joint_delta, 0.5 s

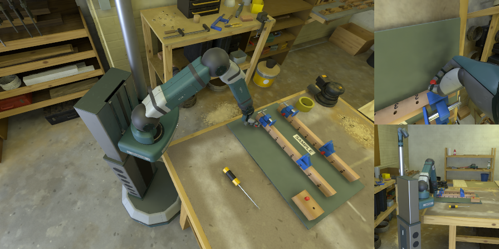R joints -40 47 101 2 -127, 558 366 43, 85 8 -51, -50 42 -76, 4, tips 16 33 124, 16 60 126, 6 45 65. Torso joints 714. Base. Camera 346 -388 915, -16 56 -81, 94 34 5

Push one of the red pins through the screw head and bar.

R496530433537503496t500505499i501495499m500500500 B500500500
